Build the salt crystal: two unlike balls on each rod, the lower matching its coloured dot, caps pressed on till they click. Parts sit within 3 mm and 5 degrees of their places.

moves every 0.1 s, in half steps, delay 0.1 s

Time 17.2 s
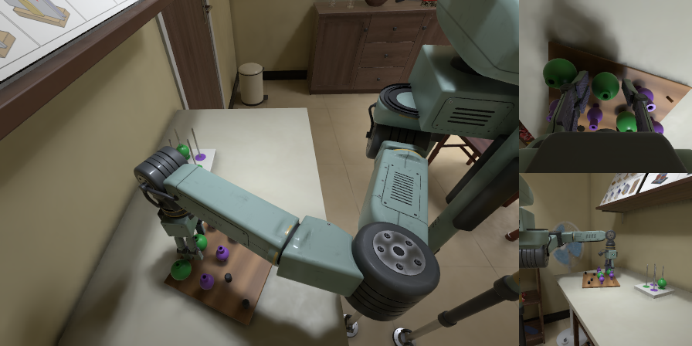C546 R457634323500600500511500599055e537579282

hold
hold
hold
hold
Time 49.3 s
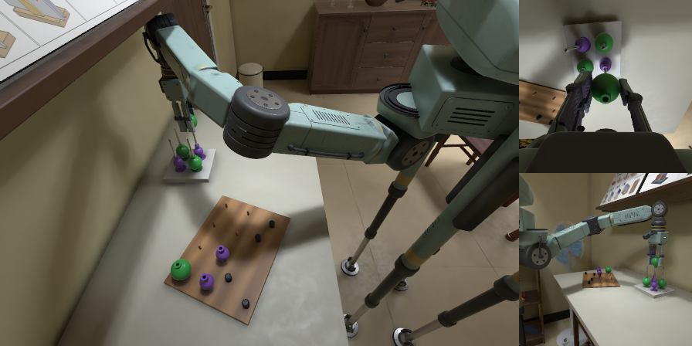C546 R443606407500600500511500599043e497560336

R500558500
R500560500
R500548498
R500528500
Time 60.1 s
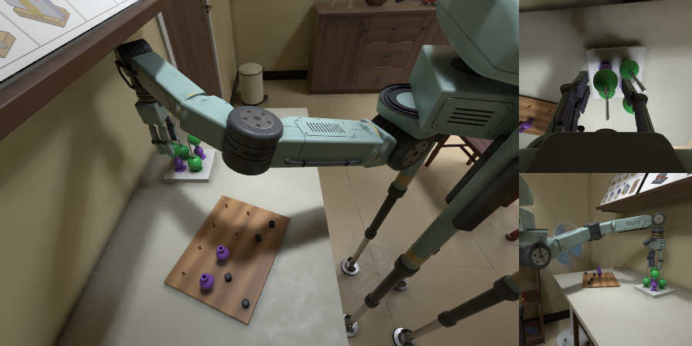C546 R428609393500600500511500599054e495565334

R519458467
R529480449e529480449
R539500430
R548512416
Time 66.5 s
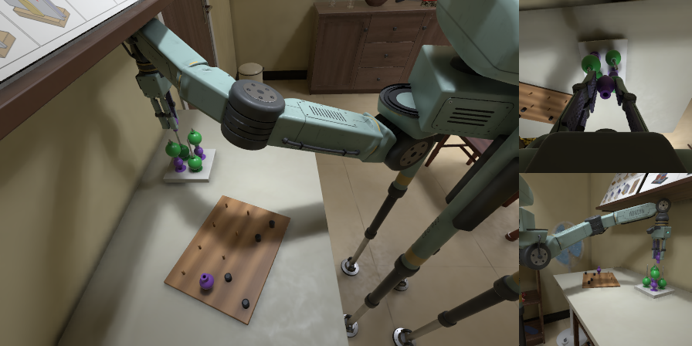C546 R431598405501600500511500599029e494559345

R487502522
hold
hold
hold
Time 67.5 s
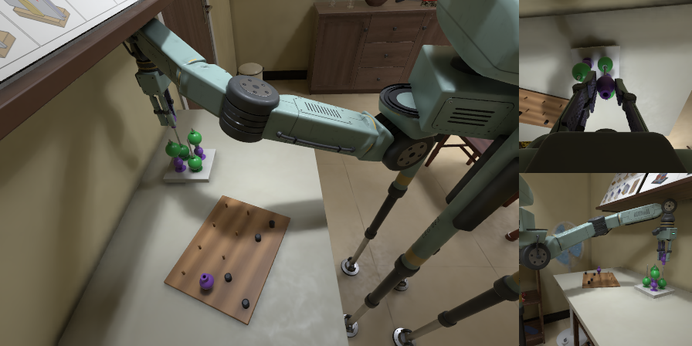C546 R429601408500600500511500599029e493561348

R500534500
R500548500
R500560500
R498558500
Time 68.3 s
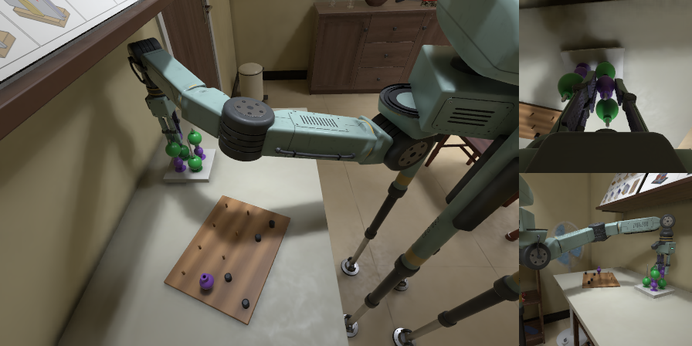C546 R429618408500600500511500599029e492568344

hold
R500500500500500500510
R500500500500500500506
hold
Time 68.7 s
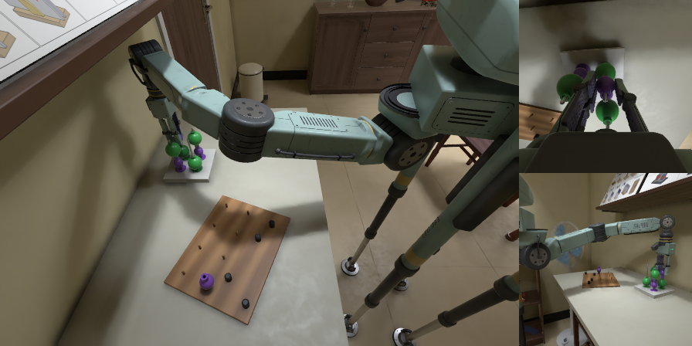C546 R429618407500600500511500599033e492568344

R500500500
R500494500
R500482500
R501462496
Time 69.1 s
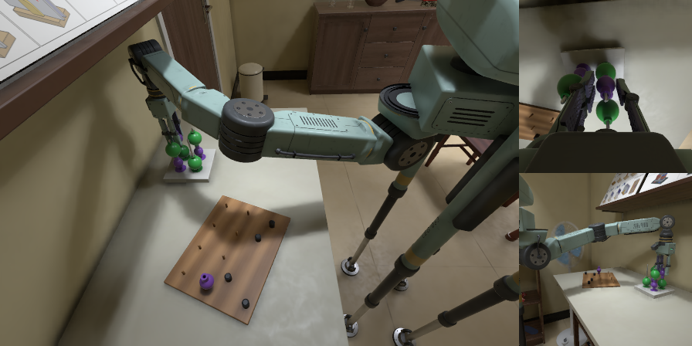C546 R429616407500600500511500599036e492568344

R504440491
R510438473
R519450449
R526472424e531476429
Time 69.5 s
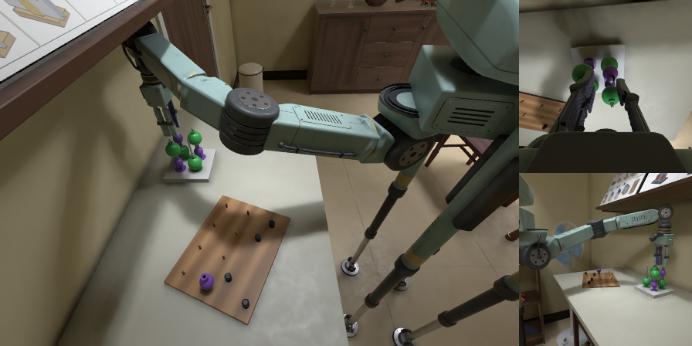C546 R431605402500600500511500599036e495562340

R531488406
R535502401
R538510395
R537514397
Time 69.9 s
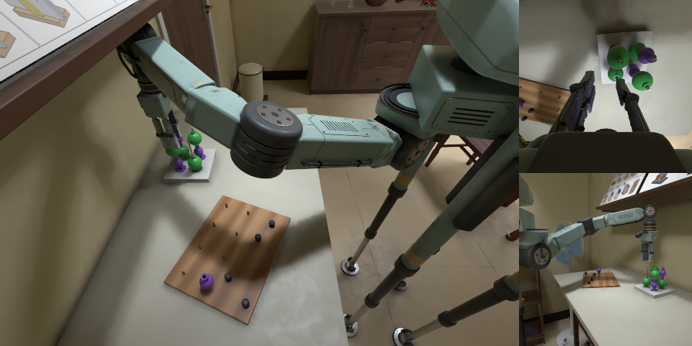C546 R438604381499600500511500599036e503560321

R538518395
R537520397
R536522395
R535522397
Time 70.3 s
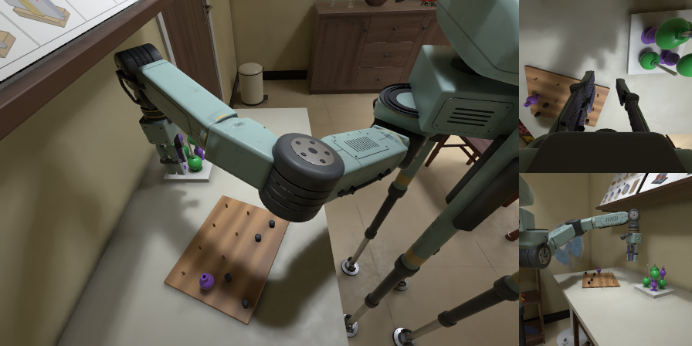C546 R446608359500600500511500599036e515562303

R535522397
R537520397
R537520397
R537522397
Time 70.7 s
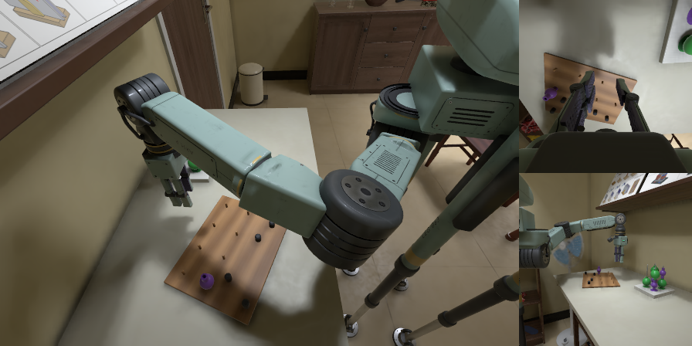C546 R453612337500600500511500599036e529566290

R535522397e568512457
R535522397
R535522399
R533528407
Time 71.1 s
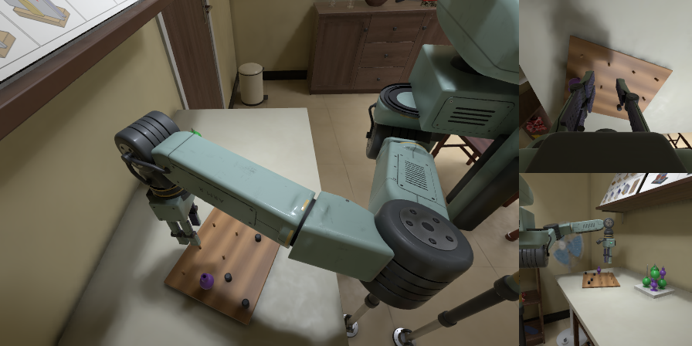C546 R461617315500600500511500599036e544570281

R529532416
R523530437
R515522456
R509514477
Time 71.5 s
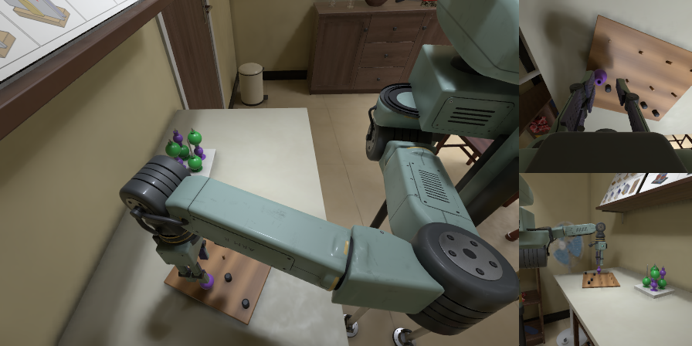C546 R466623301500600500511500599036e552574277

hold
hold
hold
R500500500
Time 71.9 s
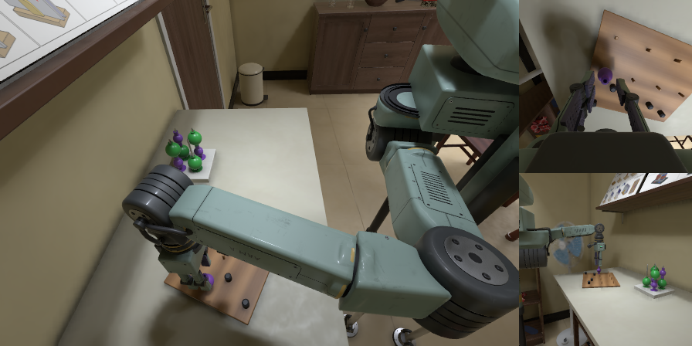C546 R466624300500600500511500599036e553574277

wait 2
R498510500500500500506
R498520500
R498536500
R498542500
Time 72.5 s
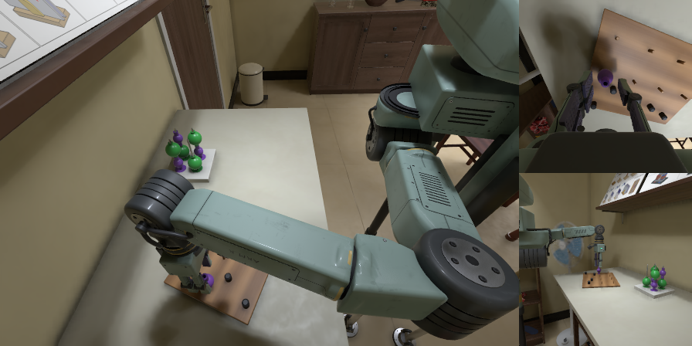C546 R466628300500600500511500599042e553576276

R500538500
R500528500
hold
R500504500
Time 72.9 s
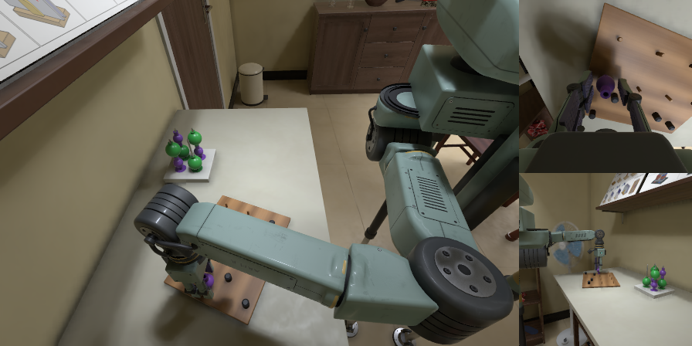C546 R466634300500600500511500599042e553579276

hold
hold
R500500500500500500485
hold
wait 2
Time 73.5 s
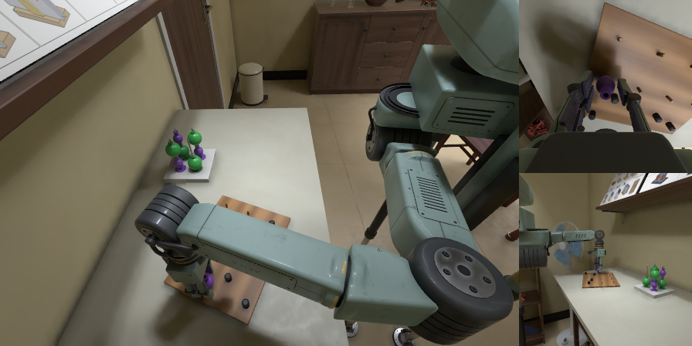C546 R466634300500600500511500599034e553579276

hold
hold
R500494500500500500495
R500484500
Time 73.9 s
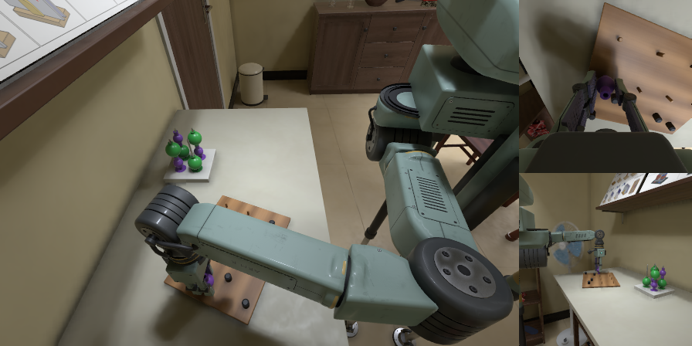C546 R466634300500600500511500599030e553579276

R500466502
R496446507
R493442523
R488452547
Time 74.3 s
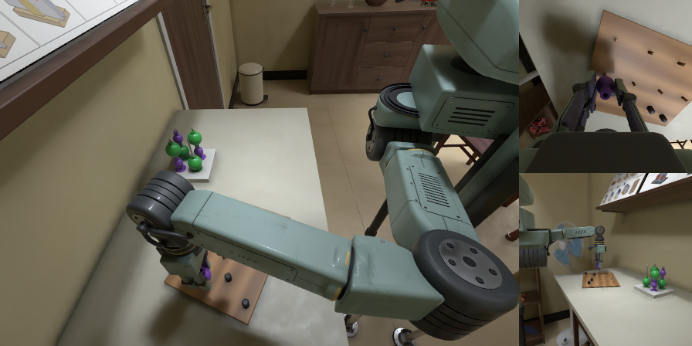C546 R465624302500600500511500599030e551574277

R482464570
R478468587
R476470597
R474470599
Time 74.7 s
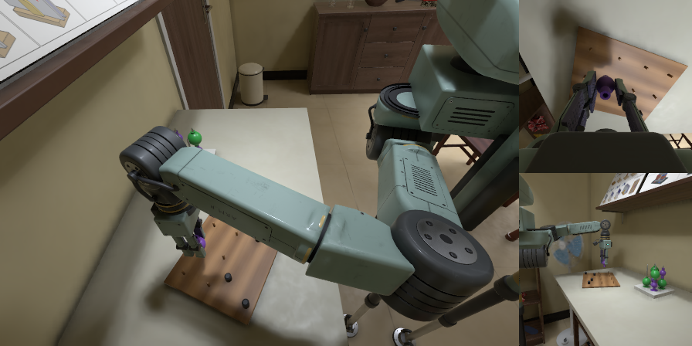C546 R461617319500600499511500599030e542569282

R473470601
R474470599
R476470599
R476470599
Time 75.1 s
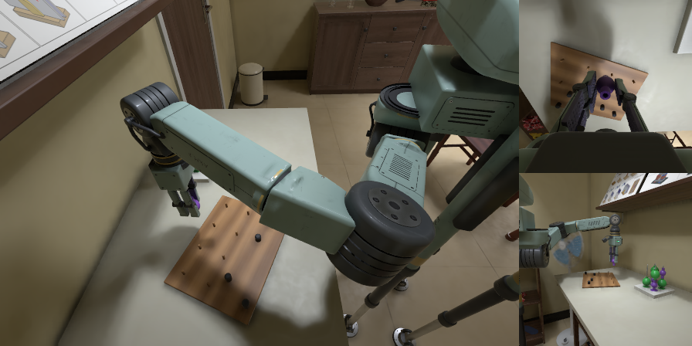C546 R456610340501600500511500599030e529565290

R474470599e444472554
R474470599
R476470597
R475470601
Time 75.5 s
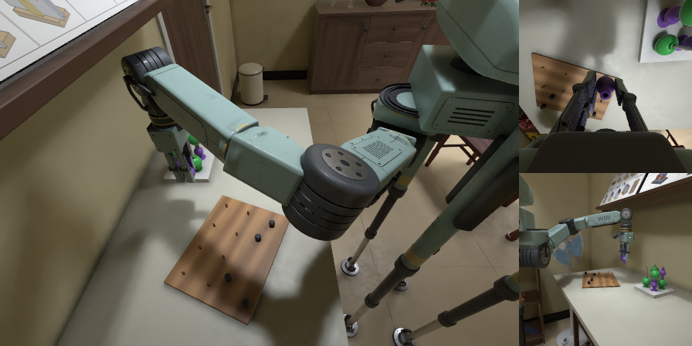C546 R450604361501600500511500599030e517559303

R474474599
R473476601
R477484593
R479490583
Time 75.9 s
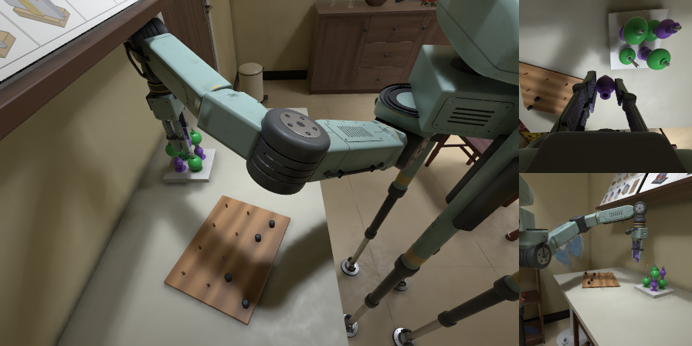C546 R445599383501600500511500599030e506556319

R483496564
R489502545
R493502523
R496500507
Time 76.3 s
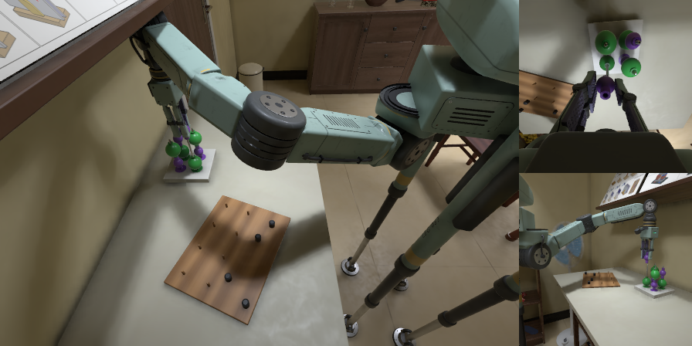C546 R443599393500600500511500599030e502556327

R500500502
hold
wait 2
R500506500
R500512500
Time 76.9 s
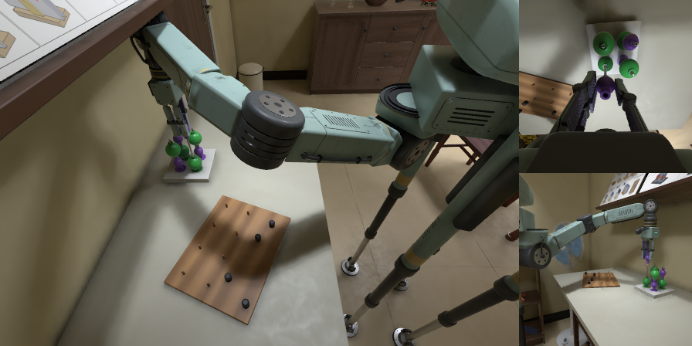C546 R443599393500600500511500599030e501557327

R500518500
R500524500
R500536500
R500548500
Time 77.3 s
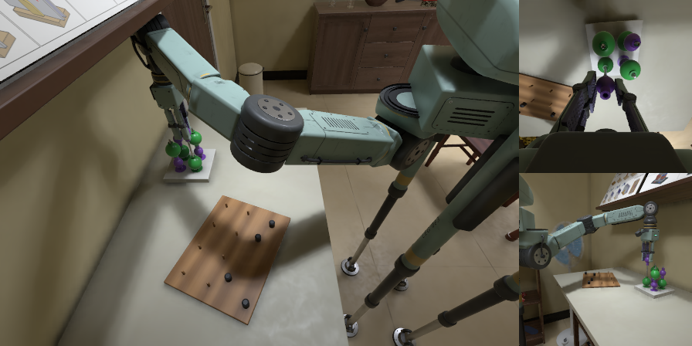C546 R443603393500600500511500599030e501559326

R500556500
R500560500
R500546500
R500528500
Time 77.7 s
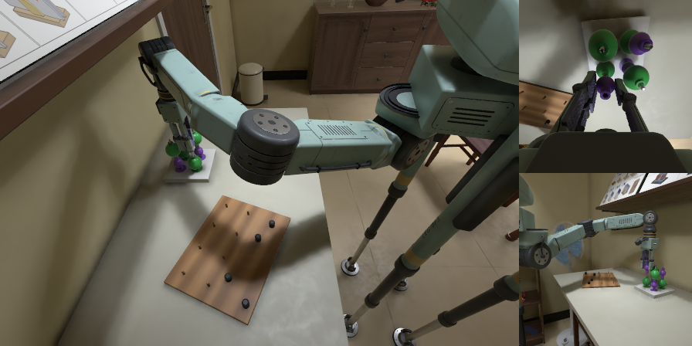C546 R443615393500600500511500599030e500564324

R500512500
hold
hold
R500500500500500500510
